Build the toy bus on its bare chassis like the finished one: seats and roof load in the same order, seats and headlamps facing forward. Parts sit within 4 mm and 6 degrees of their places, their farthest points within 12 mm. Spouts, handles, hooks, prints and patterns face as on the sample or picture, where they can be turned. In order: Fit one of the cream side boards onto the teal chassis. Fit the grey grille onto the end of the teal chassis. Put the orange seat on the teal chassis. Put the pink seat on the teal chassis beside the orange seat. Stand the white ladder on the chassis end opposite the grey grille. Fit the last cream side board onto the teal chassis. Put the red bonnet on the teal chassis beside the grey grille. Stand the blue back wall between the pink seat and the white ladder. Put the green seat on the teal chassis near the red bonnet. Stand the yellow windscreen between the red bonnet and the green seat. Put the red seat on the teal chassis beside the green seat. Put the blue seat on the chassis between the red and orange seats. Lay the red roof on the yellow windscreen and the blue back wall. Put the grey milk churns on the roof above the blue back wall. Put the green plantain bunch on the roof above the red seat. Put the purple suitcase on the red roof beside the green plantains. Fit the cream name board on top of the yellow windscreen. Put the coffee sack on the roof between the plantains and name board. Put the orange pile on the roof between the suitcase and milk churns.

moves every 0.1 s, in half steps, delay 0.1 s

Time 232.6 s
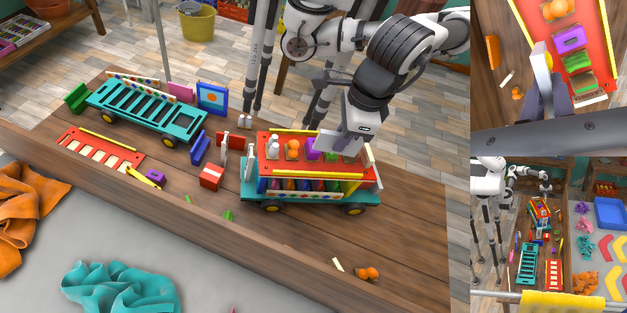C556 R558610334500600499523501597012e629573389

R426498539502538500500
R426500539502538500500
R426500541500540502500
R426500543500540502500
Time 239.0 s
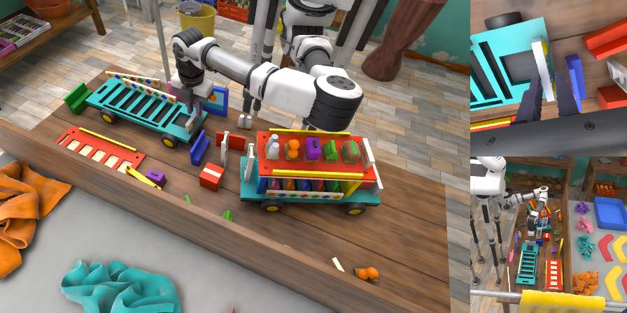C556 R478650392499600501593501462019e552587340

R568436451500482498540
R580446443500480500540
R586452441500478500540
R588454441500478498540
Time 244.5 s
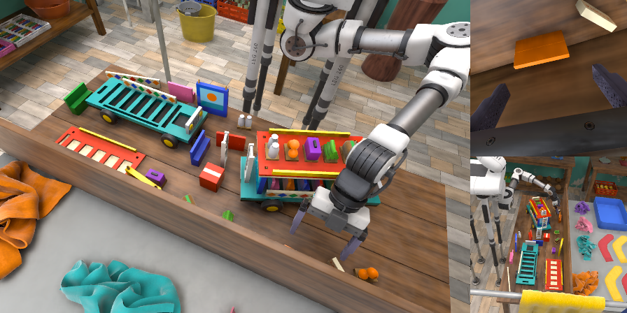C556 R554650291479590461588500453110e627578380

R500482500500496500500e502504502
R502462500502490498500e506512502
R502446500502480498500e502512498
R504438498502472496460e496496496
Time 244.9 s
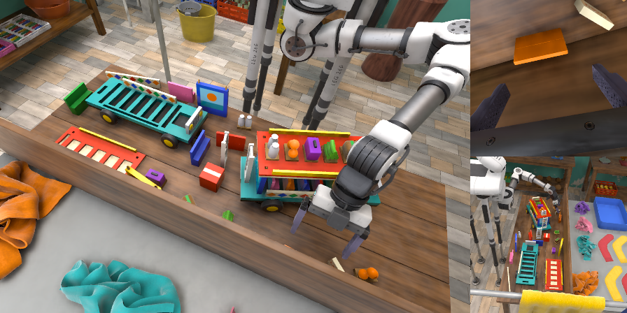C556 R555646292481590461590500456110e627579380

R504436498502466496460e488490490
R504438498502462496460e485486485
R504442498502460496460e483490481
R506444498502458494460e479486479
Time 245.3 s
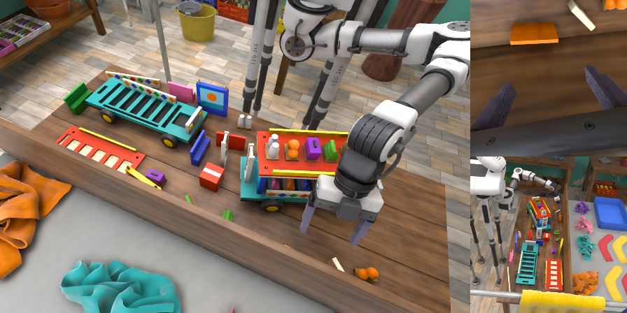C556 R555633291492591459597499478086e625577379

R506450500504460494461e477494475
R504456502504460496500e475496473
R504468502504460496500e477508469
R504476502504460496500e475502471
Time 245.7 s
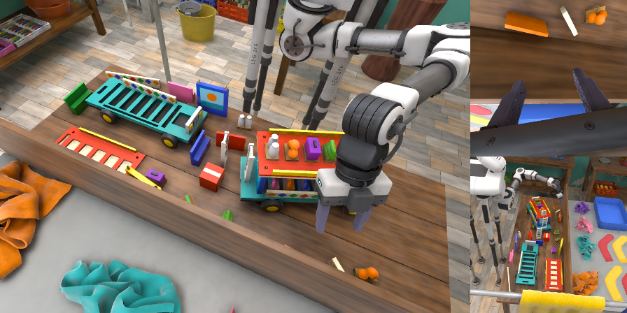C556 R556622292507592462600496507056e621576374

R504484502504460496500e473490477
R504488502504460498500
R502490504504460498500
R502494504506460498500
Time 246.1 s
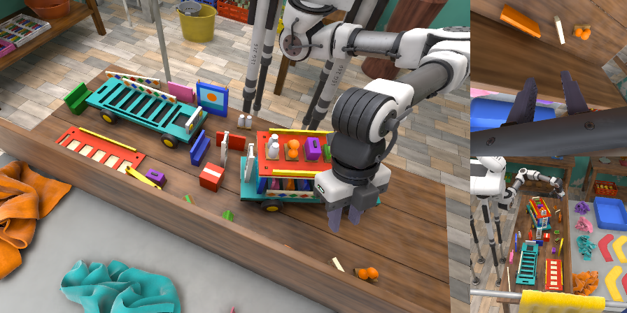C556 R557618292519593469593493536032e615574369

R502496504506460498500
R502498504506460498500
R502496504504462498500
R502496504504462498500
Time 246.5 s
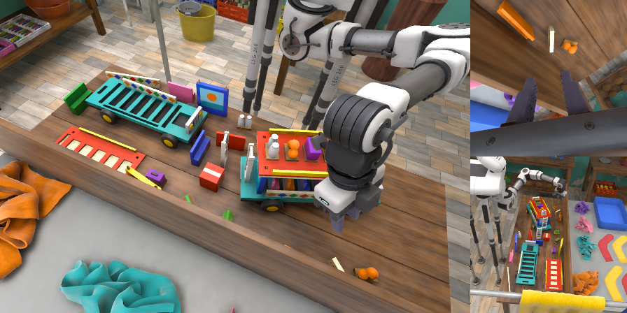C556 R558617293528594480579490561032e609571365

R502498504506460500500
R500500504506460500500
R500500506504460500500
R500498506504460502500e478488491
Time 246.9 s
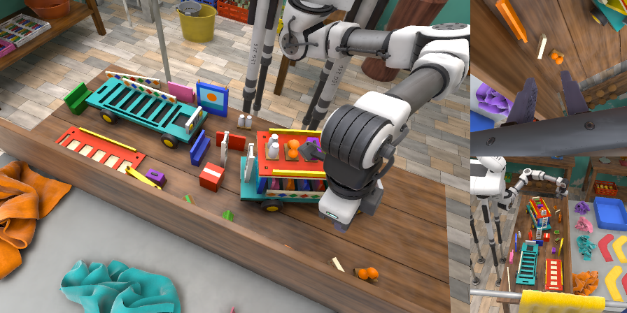C556 R558617294532594493558487580032e604570361

R498498506506460502500
R498496504506460502500
R498498504504460502500
R498500504504460502500
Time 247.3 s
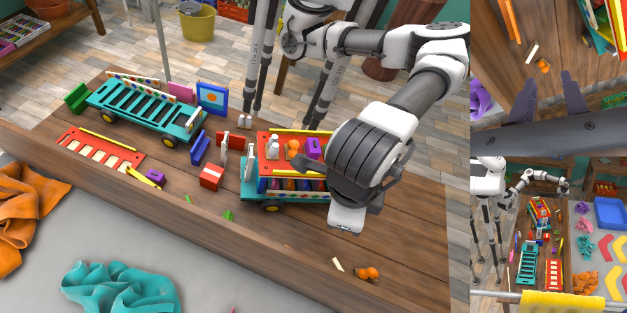C556 R558616295531595506532484593032e600569359

R498500506504462502500
R496498504504462502500
R496498504504460504500
R496500504504460504500
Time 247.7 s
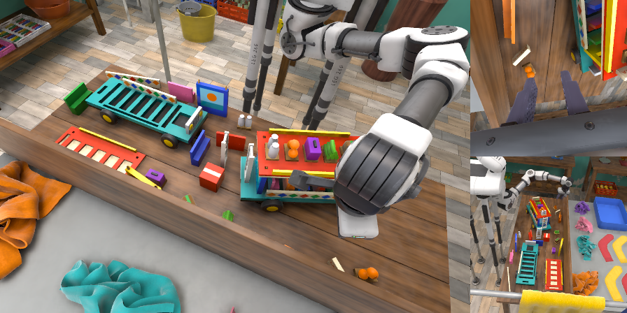C556 R557616296526595517505481598032e597570357

R496502504504460504500
R496502502502460504500
R496502502502460504500
R496502502502462504500
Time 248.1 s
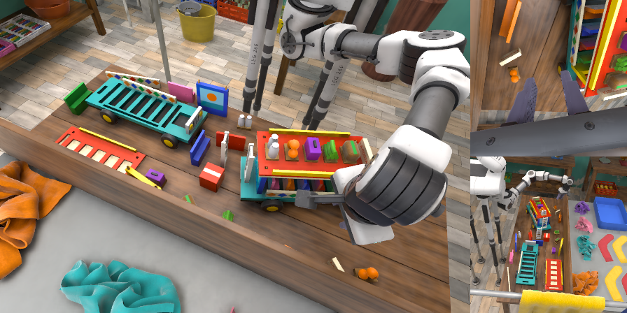C556 R556616296517595526477478595032e597571356

R496504502502462504500
R496504502502460504500
R496504502502460506500
R494504502502460506500
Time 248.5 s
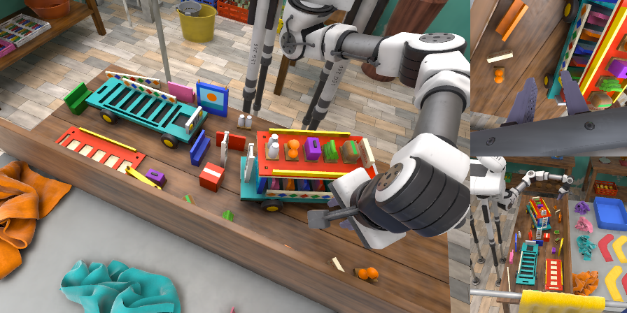C556 R555617297506595531451476584032e598573356

R494506500500460504500
R494506500500460504500
R496506500500460506500
R496506498500460506500
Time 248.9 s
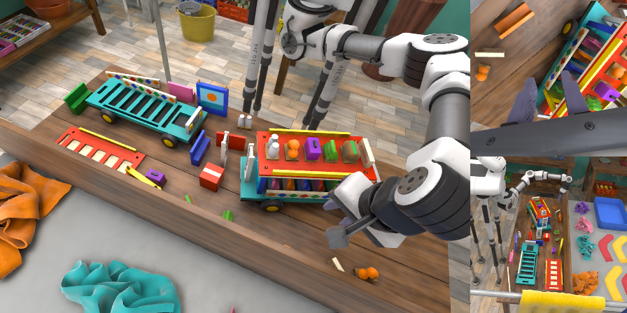C556 R554618297493595531430473566032e601574358

R494506498500460506500
R494504500498460504500
R496504498498460504500
R496504498498462506500
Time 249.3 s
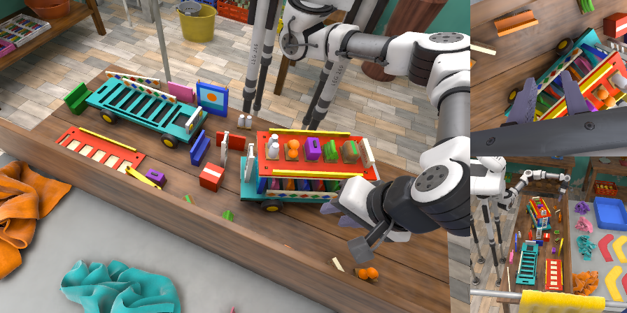C556 R553619297481594527415470543032e606574361

R496506496498462506500
R496506498498460504500
R496504498496460504500e527504521
R496504496496460504500e531518519
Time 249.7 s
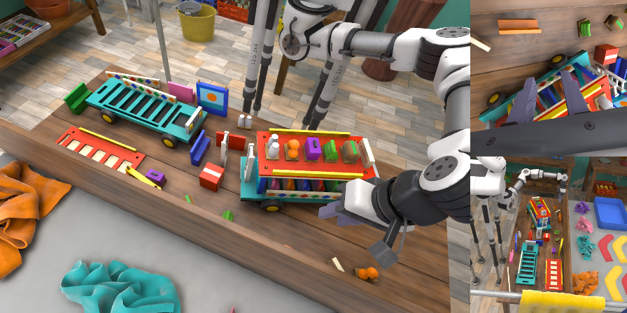C556 R552620296471594519407468517032e611573365

R498506494496460504500
R498506494496460504500
R496504496496460504500
R498504498496460502500e523508521
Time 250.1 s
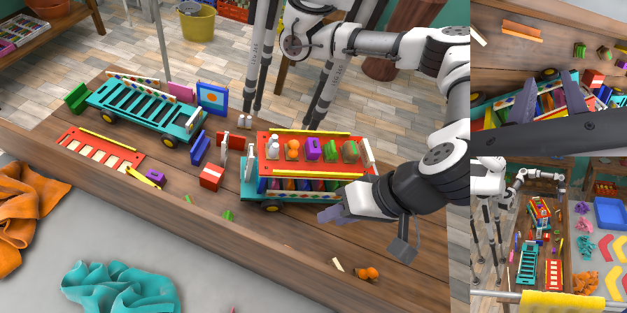C556 R552621295464593507407465491032e617575370

R500504496496460502500e525518519
R498506494496460502500
R498504494496460502500
R500504496494460502500e517496523
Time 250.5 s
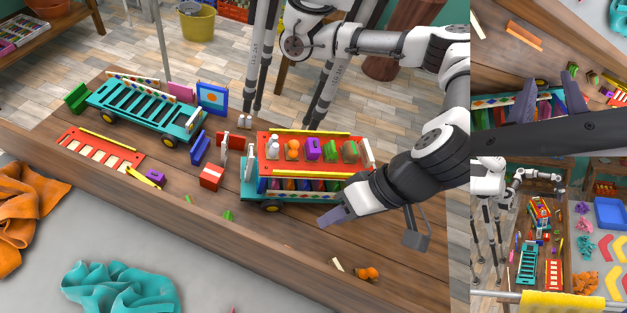C556 R551622294463593494414463465032e621576374

R502506496494460502500e519508519
R502506494494460502500
R500506496496460500500e512506512
R500508496496460500500e510508508
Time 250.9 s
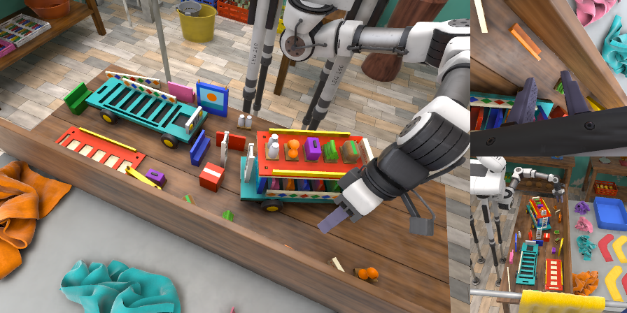C556 R551623293466592479428460443032e624575379

R502512496496462500500e508508506
R502514496494464500500e506504506
R502514496496468500500e502500504
R502514498496474498500e498492502
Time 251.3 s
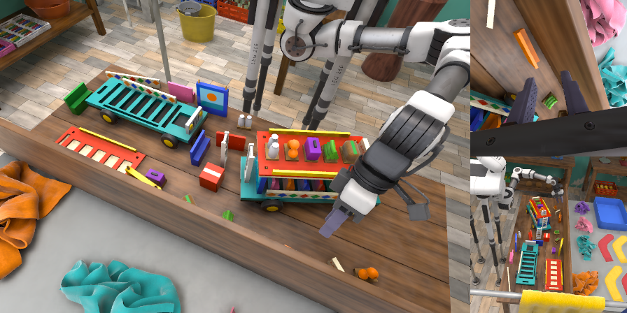C556 R552625292473591468446458427032e626577380

R502512498498482498500e498490502
R500508500498488500500
hold
hold
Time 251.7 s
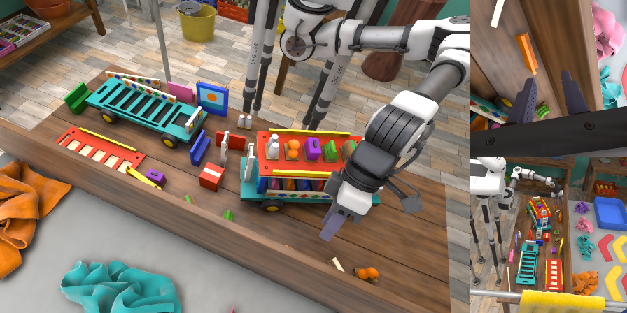C556 R552628292479590463457457420032e626575381

hold
R500506500
R500518500
R500546500
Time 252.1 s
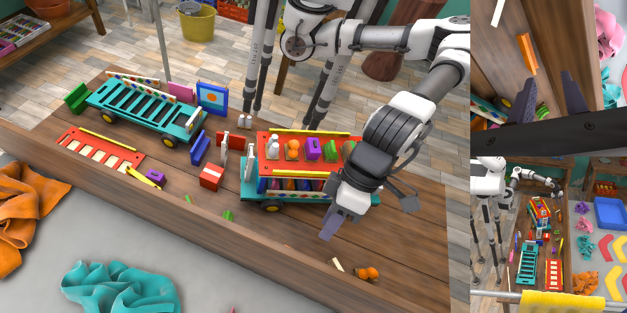C556 R552629292479590463458457420032e626575381

R500572500
R498588502
R498590504
R498580502
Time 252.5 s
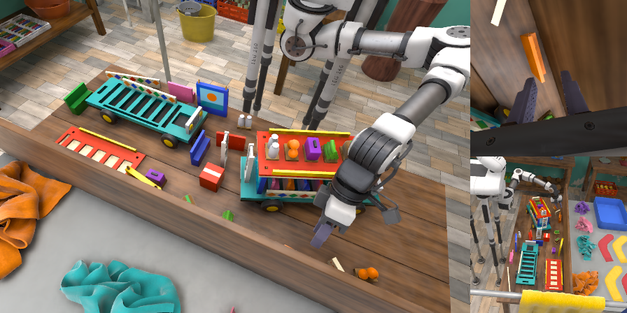C556 R552644292479590463458457420032e627581379

R498564502
R498544502
R500528502
R502512500
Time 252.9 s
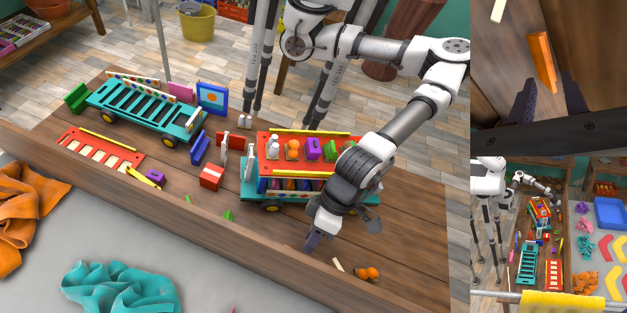C556 R551656293479590463458457420032e627587377

R502504500
hold
hold
R498512494
R496524490
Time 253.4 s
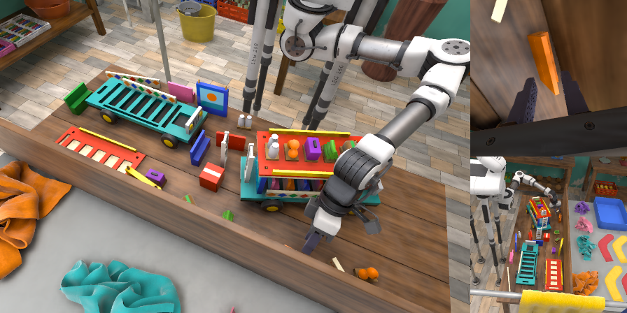C556 R552657292479590463458457420032e627587377

R493534486
R491538484
R491536484
R492530488
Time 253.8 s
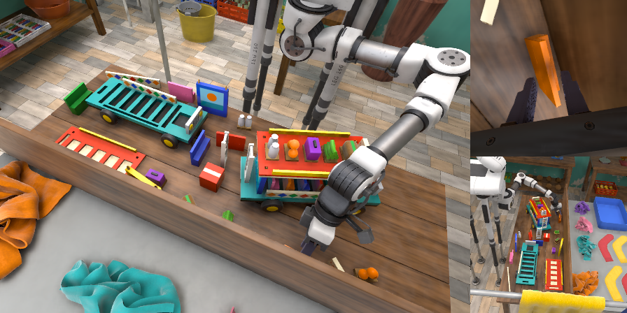C556 R550665289479590463458457420032e626591374

R494522492
R498514496
hold
hold
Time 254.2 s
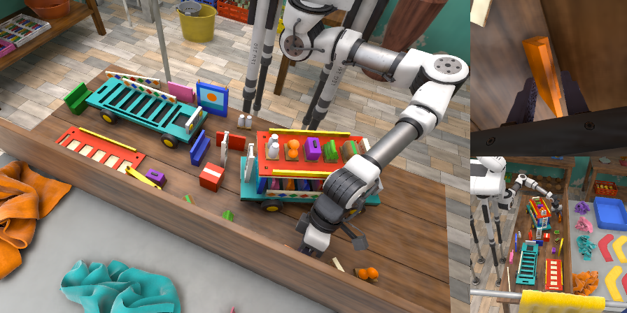C556 R549669288479590463458457420032e625594371

R500500498500500500468
hold
R500500500
hold
hold
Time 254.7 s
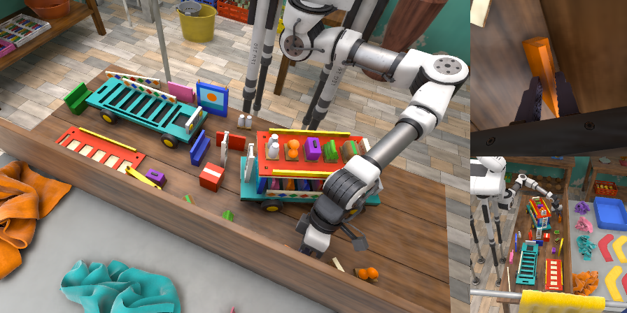C556 R549669288479590463458457420012e624594371

R498498498
hold
hold
R498480498
R498458498
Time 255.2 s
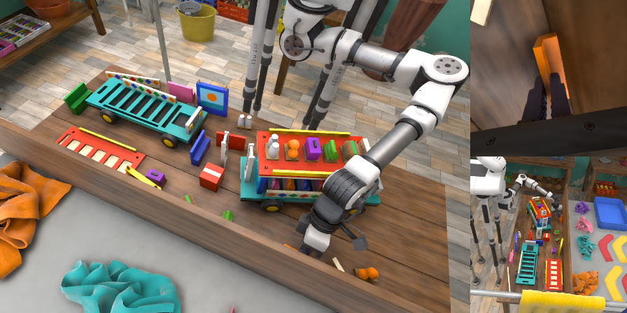C556 R549669288479591463458458419007e624594371

R500430498
R500408496
R500392496
R500384496
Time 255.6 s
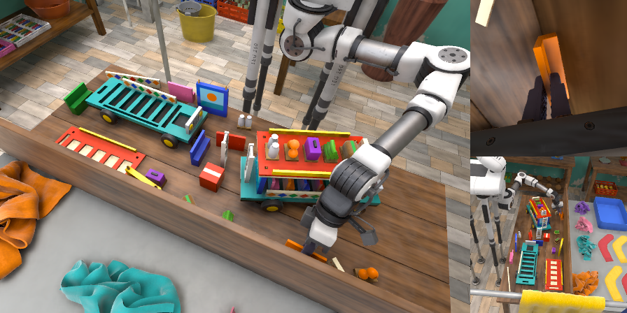C556 R549656288480591464458458419007e624588373

R502382496
R502380496
R500382496e496472510
R498384498e496488502
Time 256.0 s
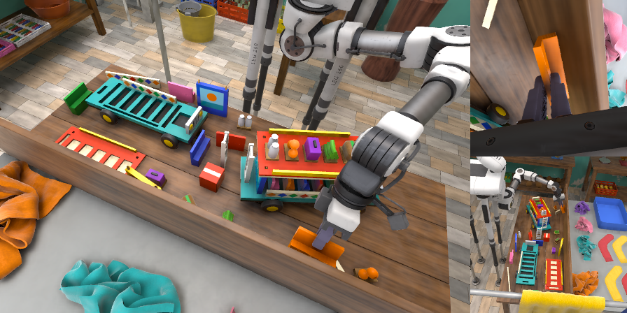C556 R550633288480591464458459419007e623577376

R498396498e494486500
R496410500498506500500e492490496
R488434508500512500500e494508490
R481456517502518500500e496514488
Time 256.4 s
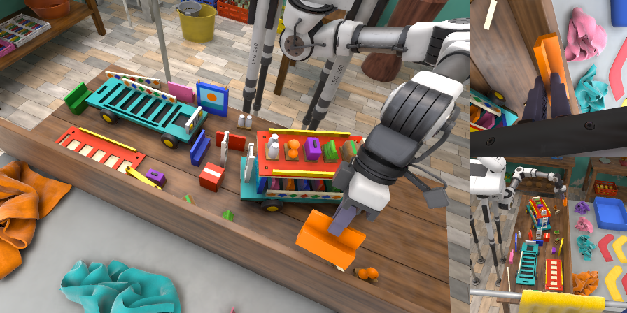C556 R549611288479591463457458420007e622574376

R473476527502526498500
R465488535502532498500
R458498540502536498500
R456502540502540498500
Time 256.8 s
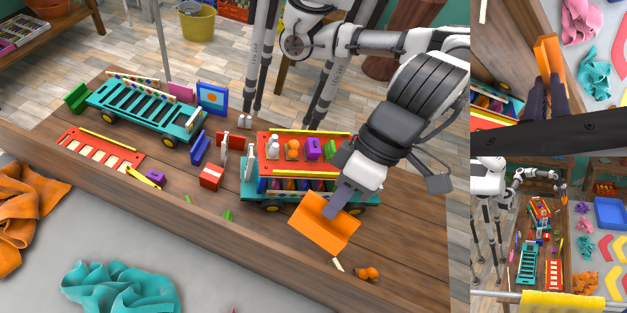C556 R544605293474591469443459429007e621576374

R456504540502540498500
R458506540504540498500
R458506542502538498500
R458506542502538498500
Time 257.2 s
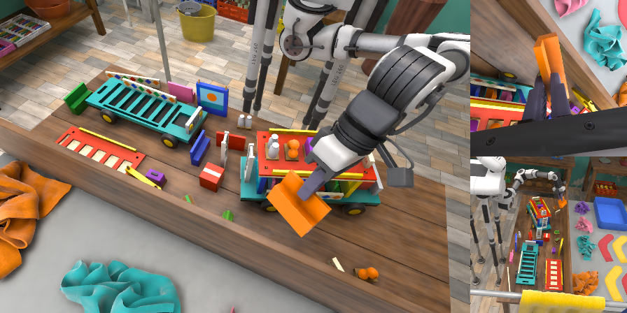C556 R535605302468592478424461447007e620579371

R460506540502540496500
R460508540502540496500
R458510540500540498500
R460510542500538498500
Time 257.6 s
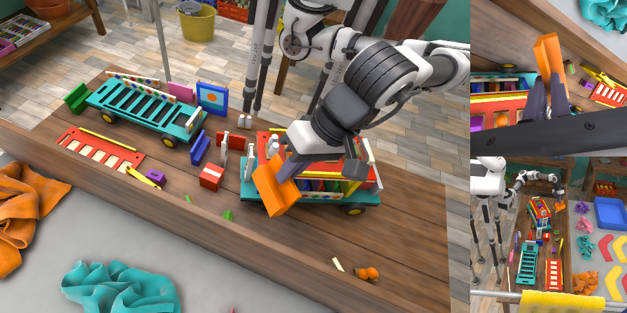C556 R526607310465593489412464471007e617581367

R460510542502538496500
R460510540500538496500
R460512540500540496500e477504479
R460512540500540498500e473500479
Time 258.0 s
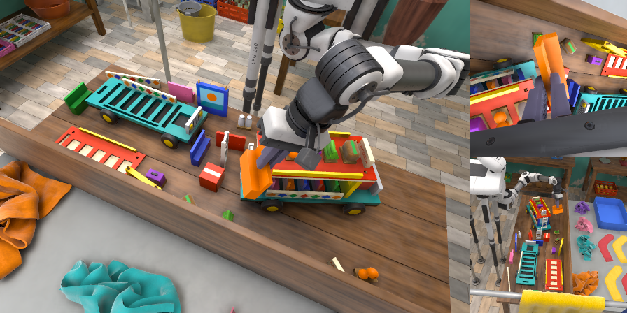C556 R518609319466594499406466497007e613583362

R460512540500540496500
R460512540500538496500
R462512541498538498500
R462512539498538498500
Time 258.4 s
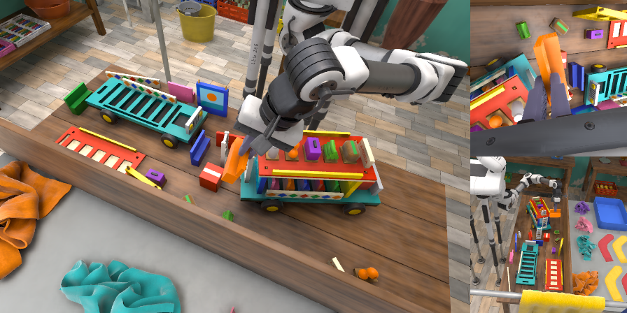C556 R510612328470595508408469524007e607584358

R462510541498540498500
R462510541498540496500
R462512539498538496500
R462512539498538498500
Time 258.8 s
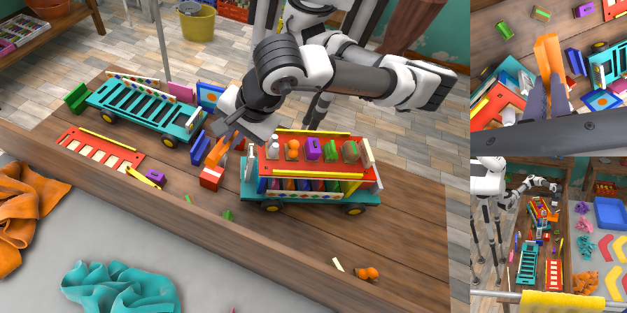C556 R502614336475596515418471550007e600585353

R462512539498540498500
R462510539498540498500
R460510538498538498500
R462512539496538498500
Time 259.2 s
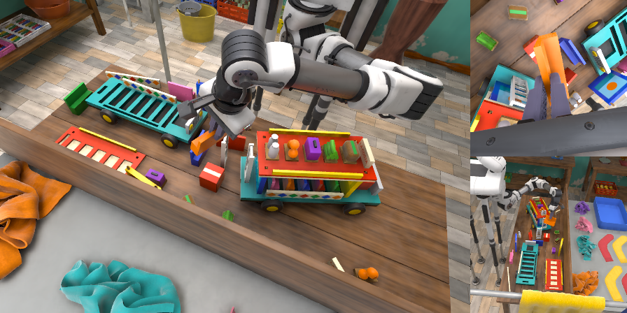C556 R494617344482596519435474572007e591586348

R462512539496538498500
R462510539496538498500
R462510539496540500500
R463512537496540500500
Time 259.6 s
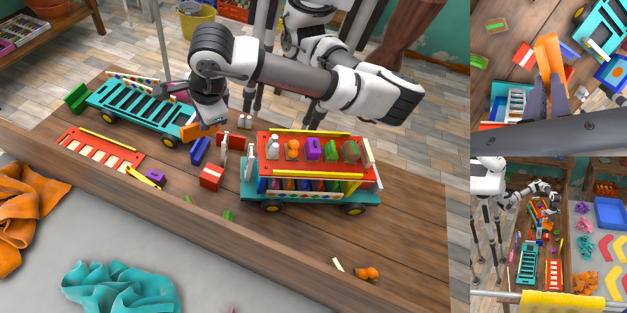C556 R486619353489597521457477587007e580586344

R463512537498538500500
R463512537498538498500
R463512537496540500500
R461512536496540500500
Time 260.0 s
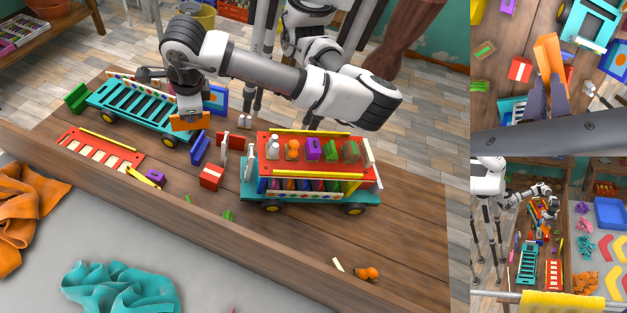C556 R478622360496598521484479596007e568587341

R460510538496538500500
R461510536496538500500e444492500
R463510537496538502500e450476506
R463512537496538502500e450482506
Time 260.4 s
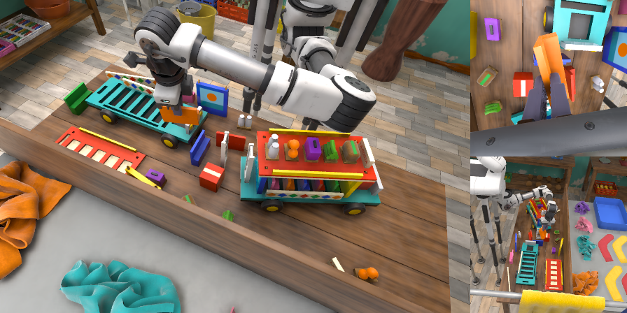C556 R470624368502598518512482598007e556587340

R463512537496538502500e444494506
R461512536496540502500
R461510534496540502500
R461510536498538502500
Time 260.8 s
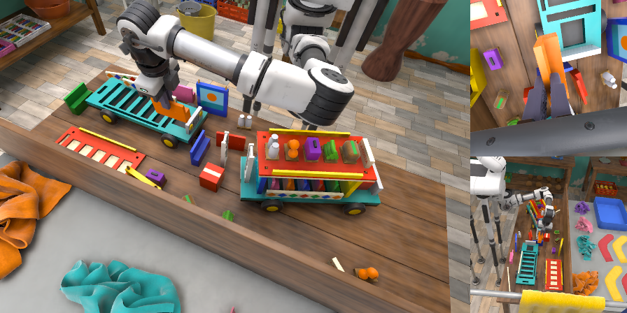C556 R462627376505599514540486591007e544585341

R461512536498538502500
R461512536496540502500
R461512536496540504500
R461510536498538504500
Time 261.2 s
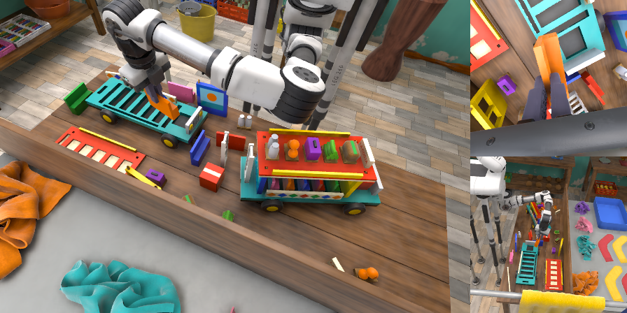C556 R454629384507599510564488576007e532586344

R461510536498538504500
R459510536498538504500
R459512536498538504500
R461512536498540504500
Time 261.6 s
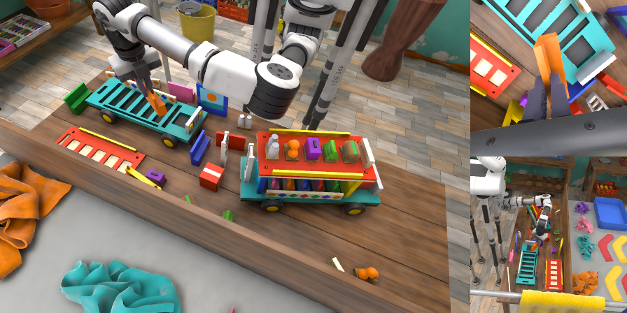C556 R445632391507600506583491555007e521587347

R461512536498540504500
R459512536498538504500
R459512536498538504500
R461510536498540504500
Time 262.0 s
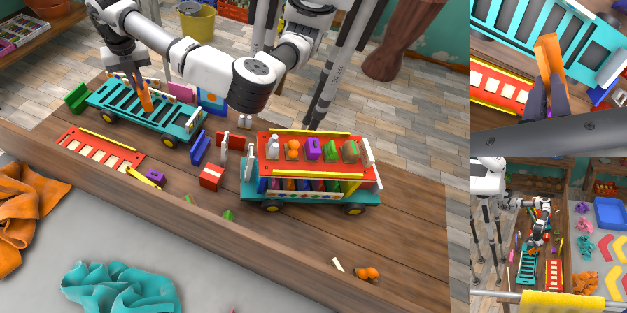C556 R436634399505600502595494529007e511589352

R461510536500540504500
R459512536500538504500
R458512538500538504500
R460512538500538504500
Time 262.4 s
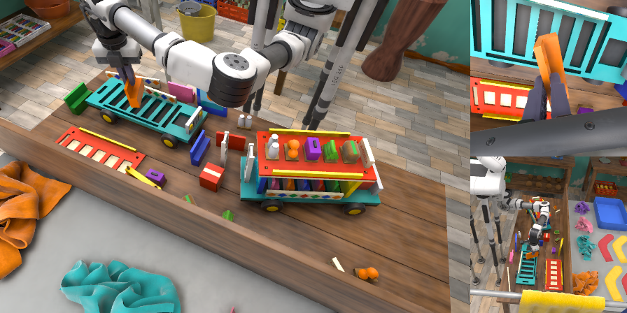C556 R428637407503600501600497501007e502591357

R461516536500538504500
R463522535500536504500
R467530531500530502500
R475534523500524502500
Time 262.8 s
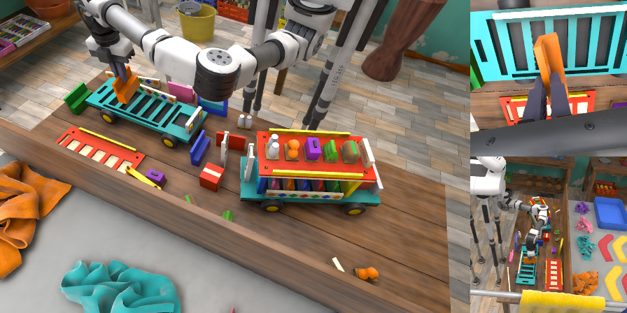C556 R420640414500600500596500473007e494593364

R483532515500516502500
R492526508500510502500
R496514504
hold
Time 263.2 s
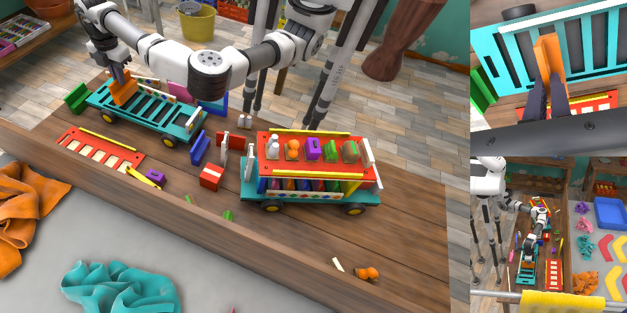C556 R416647418499600500592501461007e490596366

hold
hold
R500502500
R502506502
R502510504502500498500
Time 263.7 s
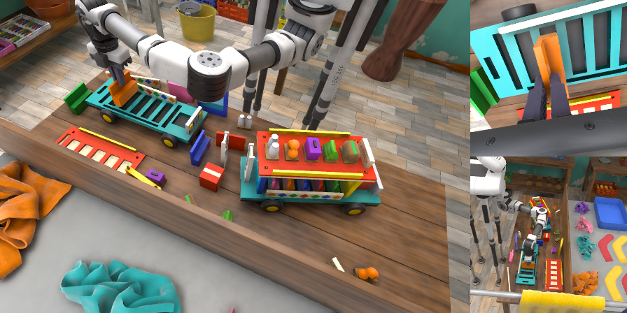C556 R415648418499600500592501461007e490597366

R502510504
R502510504
R504510504
R504512504
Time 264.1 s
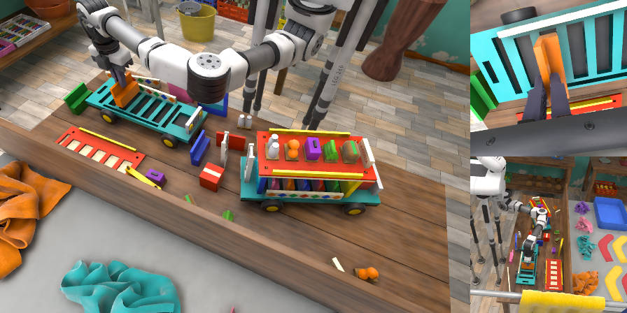C556 R416650419499600501592501461007e490598366

R502512502
R502510502
R502510502
R500508502
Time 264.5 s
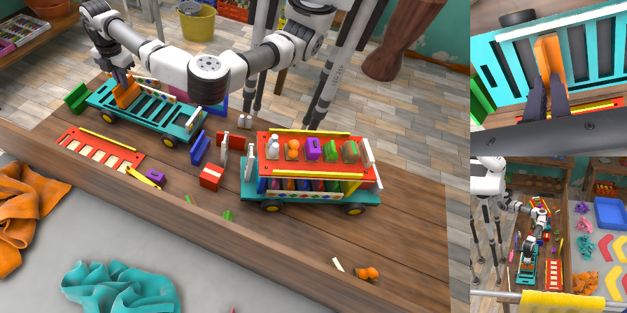C556 R416652420499600501592501461007e490599366

R500508500
R500508500
R500510500
R500512500
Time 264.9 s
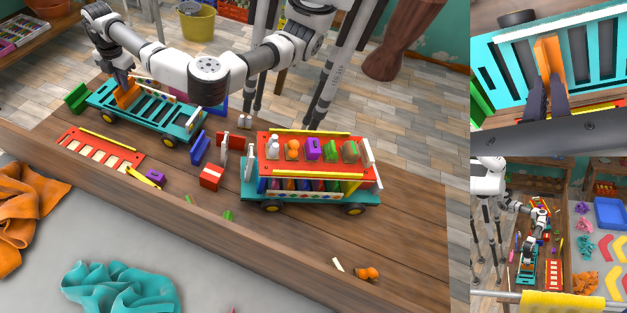C556 R416654420499600501592501461007e490600366

R500512500
R500514500
R500514502
R500514502
